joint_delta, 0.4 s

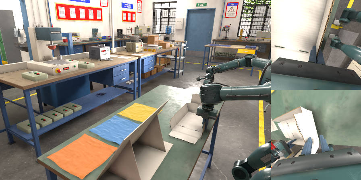R joints 90 58 -104 100 -70 59 -145, 461 -206 117, 1 46 -89, -3 -89 -46, 27. L joints 84 25 -110 106 78 -70 -7, 387 64 29, 0 -1 -100, -100 1 0, 2. Torso joints 403. Base. Camera 214 1141 621, 50 -80 -33, -84 -54 1

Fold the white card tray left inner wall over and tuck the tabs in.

R523446476511477483557526 L501495499497501495502498 T499 B500500500
